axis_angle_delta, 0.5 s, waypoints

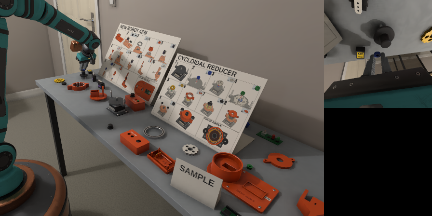R 759 146 48, 11 49 -86, -97 23 0, 17. Camera -304 -900 508, 81 36 -45, 43 -90 5

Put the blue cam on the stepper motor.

position: -3.7 -6.7 6.4; rotation: 0.05 -0.04 -1.00 37.9; gripper: 0.0
